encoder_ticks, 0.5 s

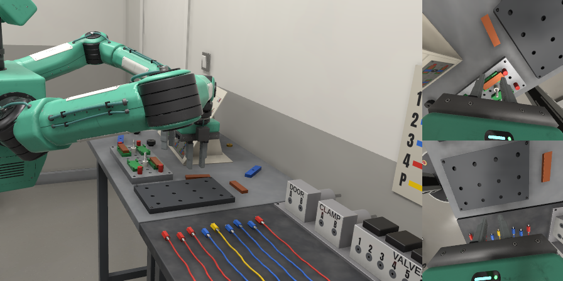R joints 130 61 -125 118 -73 82 -28, 493 -322 134, 0 0 -100, 98 -20 0, 26. L joints 109 8 -105 88 109 -79 15, 560 -62 106, -1 1 -100, -88 -48 0, 35. Torso joints 602. Base. Camera -165 -1265 549, 57 77 -29, 81 -58 6
3525,2740,627,3389,1214,2986,1728,26,3283,2140,850,3054,3291,1150,2214,35,602,0,0,2048

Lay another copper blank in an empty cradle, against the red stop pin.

3526,2738,628,3389,1214,2988,1729,26,3277,2034,822,2899,3328,1158,2530,35,600,0,0,2048
